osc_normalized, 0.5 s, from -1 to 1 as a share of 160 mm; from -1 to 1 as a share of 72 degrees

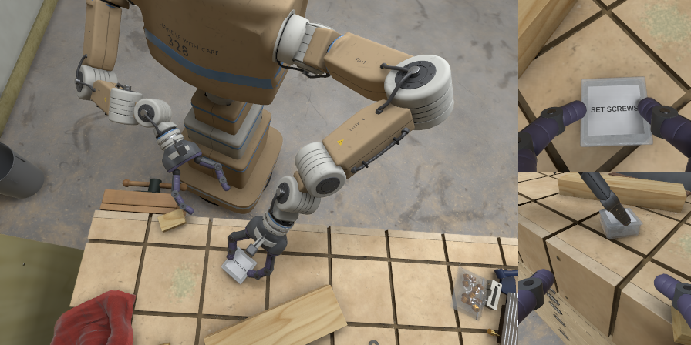R 428 186 51, 47 81 -36, 87 -50 0, 85, tips 0 -51 146, 0 50 147. L 534 334 38, 62 -17 -77, -26 -97 0, 43, tips 0 36 146, 0 -23 146. Camera 567 340 733, -35 -9 -93, -41 91 6

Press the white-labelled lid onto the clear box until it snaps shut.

[0.000, 0.000, 0.000, 0.000, 0.000, 0.000, -0.35, 0.000, 0.000, 0.000, 0.000, 0.000, 0.000, -0.045, 0.017, 0.217, 0.000, 0.000, 0.000, -0.19, 0.000, 0.100, 0.006, 0.000, -0.189, 0.024]
